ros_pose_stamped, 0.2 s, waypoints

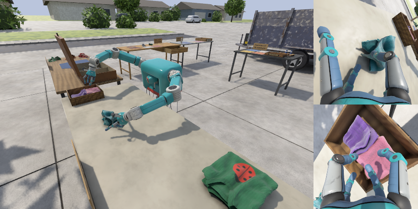R 655 -275 138, 41 0 -91, -91 1 -41, 25, tips 0 -32 123, 43 0 123, 0 7 123, -43 0 124. L 653 341 50, 41 -72 -56, 28 -48 83, 37, tips 0 25 124, 92 0 112, 0 -25 123, -96 0 109. Base. Camera 892 1174 640, -50 -72 -49, -82 58 -1
right_pose: {position: {x: 0.6550, y: -0.2751, z: 0.1384}, orientation: {x: -0.688, y: 0.695, z: -0.147, w: 0.150}}
right_gripper: {position: 0.0250}
right_thumb: {thumb_x: 0.0000, thumb_y: -0.0318, thumb_z: 0.1230}
right_index: {index_x: 0.0435, index_y: 0.0000, index_z: 0.1235}
right_middle: {middle_x: 0.0000, middle_y: 0.0065, middle_z: 0.1231}
right_ring: {ring_x: -0.0434, ring_y: 0.0000, ring_z: 0.1236}
left_pose: {position: {x: 0.6534, y: 0.3411, z: 0.0504}, orientation: {x: 0.852, y: 0.229, z: 0.119, w: 0.455}}
left_gripper: {position: 0.0369}
left_thumb: {thumb_x: 0.0000, thumb_y: 0.0248, thumb_z: 0.1236}
left_index: {index_x: 0.0920, index_y: 0.0000, index_z: 0.1122}
left_middle: {middle_x: 0.0000, middle_y: -0.0255, middle_z: 0.1231}
left_ring: {ring_x: -0.0955, ring_y: 0.0000, ring_z: 0.1092}
base: {forward: 0.0000, left: 0.0000, turn_left: 0.000}

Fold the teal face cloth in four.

right_gripper: {position: 0.0251}
right_thumb: {thumb_x: 0.0000, thumb_y: -0.0319, thumb_z: 0.1237}
right_index: {index_x: 0.0438, index_y: 0.0000, index_z: 0.1236}
right_middle: {middle_x: 0.0000, middle_y: 0.0062, middle_z: 0.1235}
right_ring: {ring_x: -0.0433, ring_y: 0.0000, ring_z: 0.1235}
left_pose: {position: {x: 0.6559, y: 0.3280, z: 0.0451}, orientation: {x: 0.852, y: 0.229, z: 0.119, w: 0.455}}
left_gripper: {position: 0.0370}
left_index: {index_x: 0.0959, index_y: 0.0000, index_z: 0.1083}
left_middle: {middle_x: 0.0000, middle_y: -0.0253, middle_z: 0.1232}
left_ring: {ring_x: -0.0968, ring_y: 0.0000, ring_z: 0.1077}
base: {forward: -0.0002, left: 0.0000, turn_left: 0.000}
